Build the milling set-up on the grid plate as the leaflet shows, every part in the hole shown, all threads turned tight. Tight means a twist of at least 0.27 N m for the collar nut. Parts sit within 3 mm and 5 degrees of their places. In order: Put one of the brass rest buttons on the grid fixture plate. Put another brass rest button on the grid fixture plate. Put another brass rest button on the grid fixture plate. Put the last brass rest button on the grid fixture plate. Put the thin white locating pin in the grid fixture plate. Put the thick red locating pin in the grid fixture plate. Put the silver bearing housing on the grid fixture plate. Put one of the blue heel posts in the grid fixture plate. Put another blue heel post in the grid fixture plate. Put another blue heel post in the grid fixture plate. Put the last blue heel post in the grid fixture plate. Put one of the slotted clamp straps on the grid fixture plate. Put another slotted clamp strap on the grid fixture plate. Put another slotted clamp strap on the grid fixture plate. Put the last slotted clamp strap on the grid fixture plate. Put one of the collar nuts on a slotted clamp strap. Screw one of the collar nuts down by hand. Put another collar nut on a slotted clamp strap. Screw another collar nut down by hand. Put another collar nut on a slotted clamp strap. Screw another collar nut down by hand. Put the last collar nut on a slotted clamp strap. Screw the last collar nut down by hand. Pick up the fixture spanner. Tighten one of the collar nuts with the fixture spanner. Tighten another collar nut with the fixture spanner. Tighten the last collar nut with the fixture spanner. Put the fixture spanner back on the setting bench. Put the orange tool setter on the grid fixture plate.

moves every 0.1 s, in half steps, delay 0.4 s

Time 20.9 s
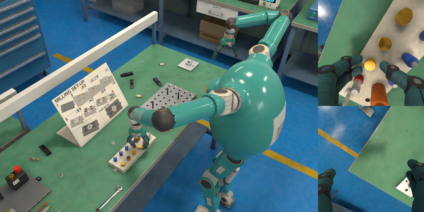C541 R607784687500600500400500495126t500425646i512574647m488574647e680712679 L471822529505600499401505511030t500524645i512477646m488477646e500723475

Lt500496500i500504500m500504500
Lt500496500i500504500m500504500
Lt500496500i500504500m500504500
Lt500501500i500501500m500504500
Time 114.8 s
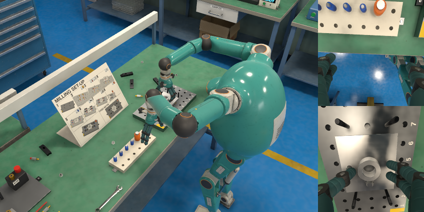C541 R509811618506600497582493443056t500463646i512535647m488535646e567742660 L489792525500600500560500580125t500573646i512430647m488430647e519713459

R583488561500526500500e572482573 L441530526499566504500t500495500i500511500m500511500
R585492561502526499500 L439536526499566504500t500494500i500511500m500511500
R584490559501524498500 L442542521499564504500t500493500i500511500m500511500
R582490559499524498500 L455546517499552502500t500492500i500511500m500511500
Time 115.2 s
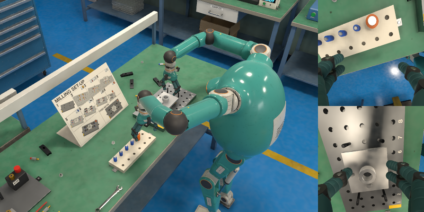C541 R518803625505600498576495435060t500458646i512535647m488535646e573737669 L478798530498600500587501549096t500558646i512445647m488445647e512716465

R582492559500524500500 L469548513499534502500t500491500i500512500m500512500
R584492559502524499500 L483532507499518502500t500491500i500512500m500512500
R584490559502526499500e596478534 Lt500491500i500512500m500512500
R582490559502526499500e600474529 L500500500t500491500i500511500m500511500
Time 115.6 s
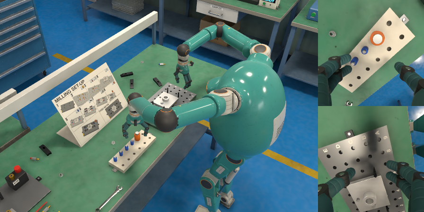C541 R536800638504600498562496422056t500462645i512535647m488535646e590734684 L465806535496600501600504503076t500551646i512458647m488458647e503720473

R582492559500524500500 Lt500489500i500506500m500506500
R582492559500524500500 Lt500488500i500504500m500504500
R582490559500524500500 Lt500488500
R582490559502524499500 Lt500495499i500505499m500505499
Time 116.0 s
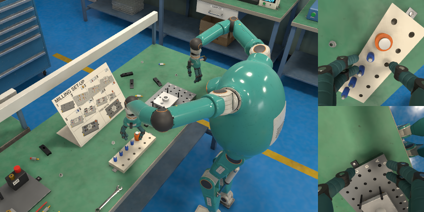C541 R555798652503600499546498411056t500463645i512535647m488535646e611730694 L462812536496600500599504490051t500540646i512472647m488472647e499724476

R582490559502524499500 Lt500497500i500501500m500501500
R582490559500526500500 Lt500497500
R582492559500526500500 Lm500498500
R582492559502524499500 Li500499500
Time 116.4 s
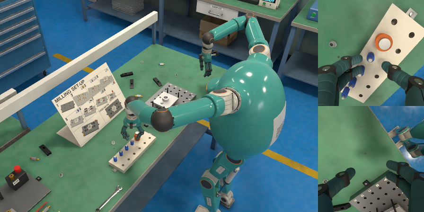C541 R574796665502600499528498404056t500463645i512535647m488535646e636726697 L462812536495600500599505491032t500527646i512477647m488477647e499724476

R580490558502524501500
R567492551501520502500
R553494539500516500500
R530496523
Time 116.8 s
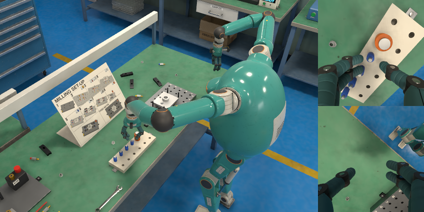C541 R592794678501600499509499400056t500463645i512535647m488535646e660719692 L462812536495600500599505491028t500524646i512478647m488478647e499724476

hold
hold
hold
R500500500
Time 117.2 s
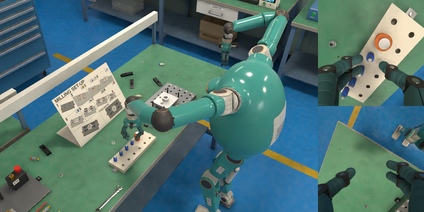C541 R606792688500600500495500400056t500463645i512535647m488535646e676713682 L462812536495600500599505491028t500523646i512478647m488477647e499724476

hold
L498510501500502500500
L498522499500504500500e496498507
L498528499e494502508
L498528501
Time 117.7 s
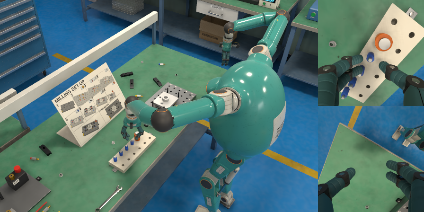C541 R606792688501600500495500400056t500463645i512535647m488535646e677713682 L462812536495600500599505491028t500523646i512478647m488477647e499724476

L502532499500500500500
L500524500
L500516500
L500506500
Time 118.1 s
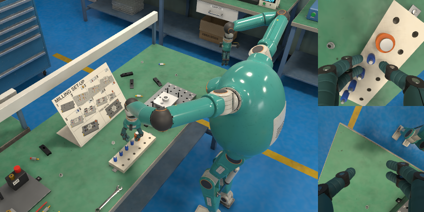C541 R606792688501600500495500400056t500463645i512535647m488535646e677713682 L461815536495600500599505489028t500523646i512478647m488477647e499724478

hold
Lt500496500i500504500m500503500
Lt500494500i500506500m500505500
Lt500494500m500505500
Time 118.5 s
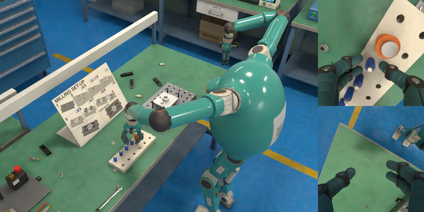C541 R606792688501600500495500400056t500463645i512535647m488535646e677713682 L462821536495600500599505489028t500523646i512478647m488477647e497726479

Lt500494500i500506500m500505500
Lt500494500i500506500m500505500
Lt500494500i500506500m500505500
Lt500499500i500506500m500505500
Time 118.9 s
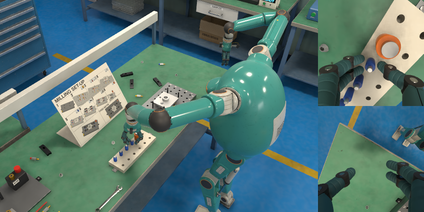C541 R606792688501600500495500400056t500463645i512535647m488535646e677713682 L462821536495600500599505489021t500519646i512482647m488480647e497726479

Lt500500499i500501499m500505500
Lt500497499i500503499m500501500
Lt500491497i500505498m500502499
Lt500487495i500509497m500505497
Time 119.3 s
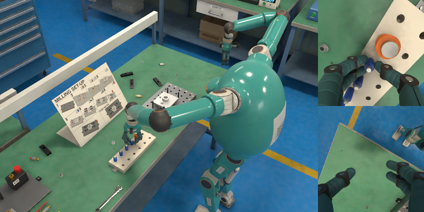C541 R606792688501600500495500400056t500463645i512535647m488535646e677713682 L462821536495600500599505489010t500514646i512487647m488486647e497726479

Lm500507497
Lt500490496
Li500510496
hold
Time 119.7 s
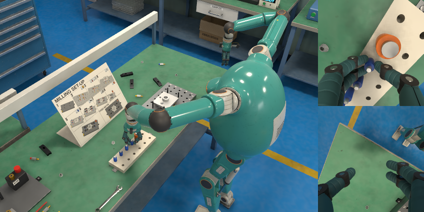C541 R606792688501600500495500400056t500463645i512535647m488535646e677713682 L462821536495600500599505489009t500513646i512487647m488487647e497726479

hold
L500490500
L500480500
L500476500
L500472500
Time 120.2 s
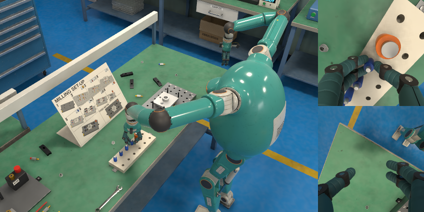C541 R606792688501600500495500400056t500463645i512535647m488535646e677713682 L462821536495600500599505489007t500512646i512487647m488488646e497726479

L500454500t500489495i500510496m500508497
L504438505t500488495i500511496
L517430522t500487494i500512495m500509496
L534432544
